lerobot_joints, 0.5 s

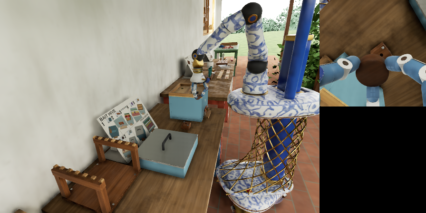R joints -54 33 -69 126 43 49 -38, 418 -13 256, 1 1 -100, 100 -7 1, 36, tips 0 -26 146, 22 13 146, -23 13 146. Torso joints 595. Base. Camera 670 1076 649, 0 -92 -38, -100 3 -8
{"j1.pos": -54.3, "j2.pos": 33.3, "j3.pos": -68.6, "j4.pos": 125.7, "j5.pos": 43.2, "j6.pos": 49.3, "j7.pos": -37.5, "grip.pos": 26, "thumb_x.pos": 0.0, "thumb_y.pos": -26.5, "thumb_z.pos": 145.9, "index_x.pos": 22.2, "index_y.pos": 12.9, "index_z.pos": 145.7, "middle_x.pos": -22.6, "middle_y.pos": 13.3, "middle_z.pos": 145.8, "t1.pos": 595.1, "forward.pos": 0.0, "left.pos": 0.0, "turn_left.pos": 0.0}

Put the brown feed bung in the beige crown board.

{"j1.pos": -30.9, "j2.pos": 38.4, "j3.pos": -65.3, "j4.pos": 117.1, "j5.pos": 44.5, "j6.pos": 53.8, "j7.pos": -47.9, "grip.pos": 15, "thumb_x.pos": 0.0, "thumb_y.pos": -18.4, "thumb_z.pos": 143.2, "index_x.pos": 12.9, "index_y.pos": 7.6, "index_z.pos": 141.9, "middle_x.pos": -12.9, "middle_y.pos": 7.3, "middle_z.pos": 141.9, "t1.pos": 594.8, "forward.pos": 0.0, "left.pos": 0.0, "turn_left.pos": 0.0}
